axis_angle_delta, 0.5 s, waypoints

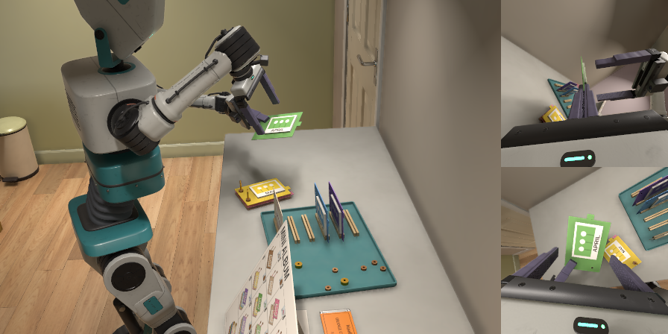R 500 -36 1062, 44 0 -90, -71 -61 -35, 128. L 519 19 1019, 17 -98 8, -44 0 90, 1. Base. Camera -197 -1456 1761, 35 80 -49, 90 -43 -6

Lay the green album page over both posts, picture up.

right position: 1.7 -0.1 -3.6
left position: 0.0 0.0 0.0; gripper: 0.0
